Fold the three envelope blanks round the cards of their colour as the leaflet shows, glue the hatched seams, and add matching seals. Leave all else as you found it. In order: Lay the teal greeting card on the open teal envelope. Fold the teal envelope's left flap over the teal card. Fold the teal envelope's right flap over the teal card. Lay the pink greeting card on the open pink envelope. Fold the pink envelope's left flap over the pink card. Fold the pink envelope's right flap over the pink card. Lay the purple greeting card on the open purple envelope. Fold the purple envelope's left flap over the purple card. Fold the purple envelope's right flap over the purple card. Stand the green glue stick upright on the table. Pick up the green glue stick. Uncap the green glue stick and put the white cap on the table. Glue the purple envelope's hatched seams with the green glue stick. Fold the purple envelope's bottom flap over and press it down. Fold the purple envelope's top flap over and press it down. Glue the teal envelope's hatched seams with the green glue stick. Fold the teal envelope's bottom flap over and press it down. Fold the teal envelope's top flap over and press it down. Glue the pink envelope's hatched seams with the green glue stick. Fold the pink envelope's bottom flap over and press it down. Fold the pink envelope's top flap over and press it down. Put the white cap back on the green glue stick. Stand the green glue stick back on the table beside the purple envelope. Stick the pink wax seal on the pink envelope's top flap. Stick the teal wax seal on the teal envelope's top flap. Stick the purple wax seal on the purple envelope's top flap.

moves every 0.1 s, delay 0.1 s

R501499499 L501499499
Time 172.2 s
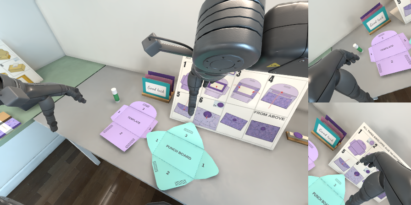C546 R525564316500600500532500595096t515488623i521606624m504606625r487607622l472604602e594524271 L429575314500600499468500405096t515512623i521394624m504394625r487393622l472396602e374584267 E519537

E490506
E467520
E441536
E428544
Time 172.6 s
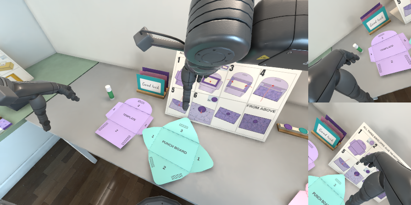C549 R519563318500600500525500597096t515488623i521606624m504606625r487607622l472604602e590523278 L423575309500600499475500403096t515512623i521394624m504394625r487393622l472396602e372583258 E515540

E437538
hold
hold
hold
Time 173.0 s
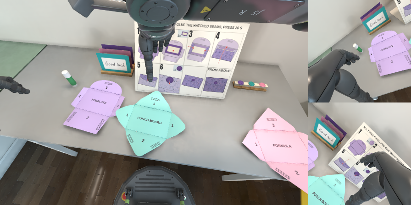C558 R497560322500600500501500600096t515488623i521606624m504606625r487607622l472604602e576520300 L406572290501600500499500400096t515512623i521394624m504394625r487393622l472396602e368580228 E501548

hold
hold
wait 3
R500500498499500502500
R498502495497501504500
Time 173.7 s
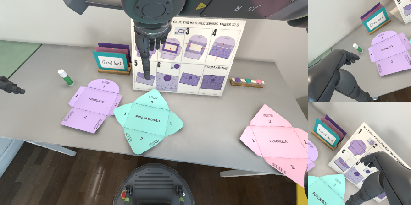C558 R496560322500600500500500600096t515488623i521606624m504606625r487607622l472604602e575520301 L406572289501600500500500400096t515512623i521394624m504394625r487393622l472396602e368580227 E500549

R495504492494501506500e502501500
R493506489491501509500e505501499
R491506486489503512500e507502499
R489506482485504515500e508504499
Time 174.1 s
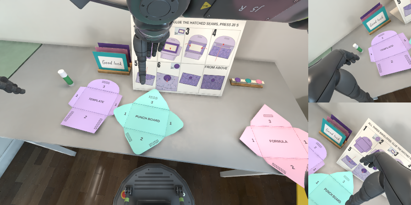C558 R493563318489599489501511599096t515488623i521606624m504606625r487607622l472604602e577520301 L406572289501600499500499400096t515512623i521394624m504394625r487393622l472396602e368580227 E500549

R486504479482505517500e509505499
R484502476479507519500e511506498
R482497473476509521500e512506499
R481491472473512523500e514507498
